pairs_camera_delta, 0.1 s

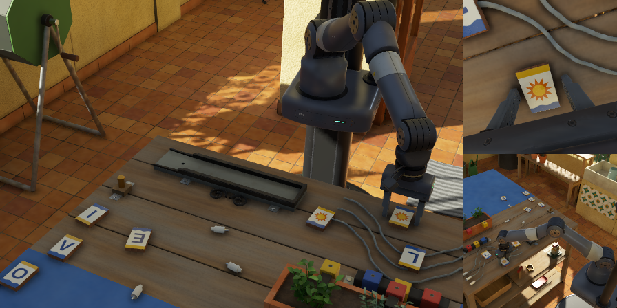R 403 145 1492, 0 84 55, -89 -25 38, 65. Base. Camera 962, 0 -83 -56

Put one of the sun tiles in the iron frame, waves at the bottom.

position x=+0 y=+0 z=+0 grip=-26
